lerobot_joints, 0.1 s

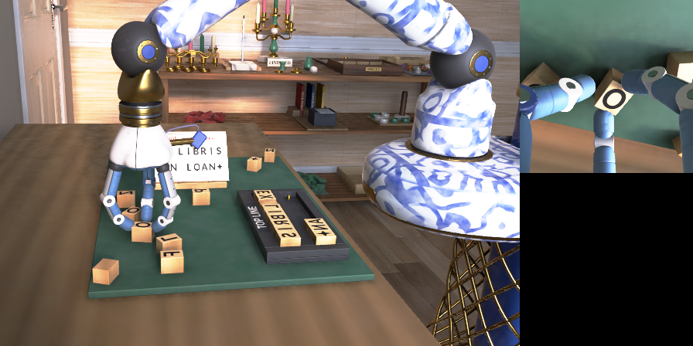R joints -7 55 12 69 -11 58 -59, 628 140 39, 0 1 -100, 19 98 1, 27, tips 0 -19 145, 21 10 146, -21 9 145. Torso joints 469. Base. Camera 624 927 377, -20 -93 -32, -98 20 5
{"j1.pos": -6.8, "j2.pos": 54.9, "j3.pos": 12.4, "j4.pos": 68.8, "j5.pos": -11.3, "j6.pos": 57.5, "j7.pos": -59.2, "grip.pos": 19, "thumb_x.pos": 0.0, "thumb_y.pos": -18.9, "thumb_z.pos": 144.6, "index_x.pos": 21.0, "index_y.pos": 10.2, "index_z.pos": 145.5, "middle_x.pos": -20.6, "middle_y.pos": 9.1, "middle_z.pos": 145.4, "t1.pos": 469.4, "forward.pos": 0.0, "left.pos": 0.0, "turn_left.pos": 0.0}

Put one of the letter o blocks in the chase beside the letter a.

{"j1.pos": -6.8, "j2.pos": 54.9, "j3.pos": 12.4, "j4.pos": 68.8, "j5.pos": -11.3, "j6.pos": 57.6, "j7.pos": -59.2, "grip.pos": 6, "thumb_x.pos": 0.0, "thumb_y.pos": -15.1, "thumb_z.pos": 143.4, "index_x.pos": 10.9, "index_y.pos": 6.9, "index_z.pos": 141.6, "middle_x.pos": -10.4, "middle_y.pos": 5.5, "middle_z.pos": 141.6, "t1.pos": 469.4, "forward.pos": -0.1, "left.pos": -0.1, "turn_left.pos": 0.0}
